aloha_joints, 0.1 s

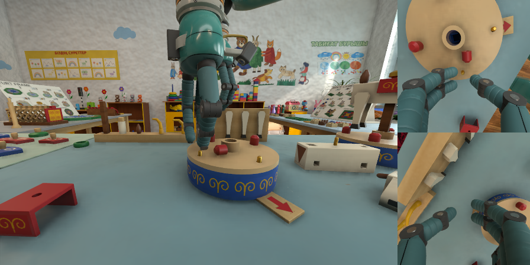R joints 136 38 -85 75 107 -90 -161, 559 11 122, 0 0 -100, -68 -74 0, 21, tips 0 -20 145, 12 19 147, -12 19 147. L joints 138 53 -87 123 -74 78 -62, 382 31 80, 0 0 -100, -94 -34 0, 18, tips 0 18 145, 12 -17 146, -12 -17 146. Torso joints 298. Base. Head 6 12. Camera 178 10 127, 97 11 -21, 11 -99 0
[2.409, 0.917, -1.522, 2.150, -1.296, 1.366, -1.083, 0.14, 0.000, 0.018, 0.145, 0.012, -0.017, 0.146, -0.012, -0.017, 0.146, 2.382, 0.669, -1.482, 1.316, 1.870, -1.573, -2.816, 0.17, 0.000, -0.020, 0.145, 0.012, 0.019, 0.147, -0.012, 0.019, 0.147, 0.298, 0.000, 0.000, 0.000, 0.111, 0.209]

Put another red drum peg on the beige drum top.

[2.409, 0.916, -1.521, 2.149, -1.296, 1.366, -1.084, 0.14, 0.000, 0.018, 0.145, 0.012, -0.017, 0.146, -0.012, -0.017, 0.146, 2.382, 0.669, -1.482, 1.316, 1.870, -1.572, -2.816, 0.17, 0.000, -0.020, 0.145, 0.012, 0.019, 0.147, -0.012, 0.018, 0.146, 0.298, 0.000, 0.000, 0.000, 0.110, 0.209]
